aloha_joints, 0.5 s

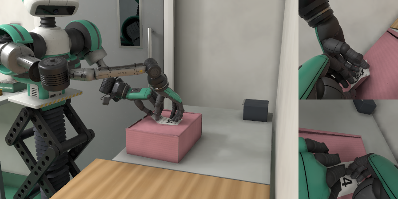R joints 81 13 -76 59 89 -67 -17, 573 36 122, -18 -6 -98, 48 87 -14, 52, tips 15 14 124, 21 80 125, 4 80 125, -12 81 122, -27 83 109. L joints 34 13 -56 107 -36 -92 51, 524 50 125, 46 36 -81, -85 -8 -52, 9, tips 15 -35 124, 21 -59 125, 4 -59 125, -12 -57 121, -27 -56 109. Torso joints 306. Base. Camera 1148 -1033 531, -50 82 -27, 86 51 -1
[0.587, 0.221, -0.971, 1.872, -0.627, -1.609, 0.897, 0.09, 0.015, -0.035, 0.124, 0.021, -0.059, 0.125, 0.004, -0.059, 0.125, -0.012, -0.057, 0.121, -0.027, -0.056, 0.109, 1.409, 0.224, -1.326, 1.025, 1.545, -1.164, -0.294, 0.54, 0.015, 0.014, 0.124, 0.021, 0.080, 0.125, 0.004, 0.080, 0.125, -0.012, 0.081, 0.122, -0.027, 0.083, 0.109, 0.306, 0.000, 0.000, 0.000]

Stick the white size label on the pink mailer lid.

[0.586, 0.222, -0.971, 1.872, -0.626, -1.609, 0.897, 0.09, 0.014, -0.035, 0.124, 0.021, -0.059, 0.125, 0.004, -0.059, 0.125, -0.012, -0.057, 0.121, -0.027, -0.056, 0.109, 1.407, 0.222, -1.326, 1.022, 1.544, -1.162, -0.296, 0.55, 0.015, 0.013, 0.124, 0.021, 0.080, 0.125, 0.004, 0.080, 0.125, -0.012, 0.082, 0.122, -0.027, 0.083, 0.109, 0.306, 0.000, 0.000, 0.000]
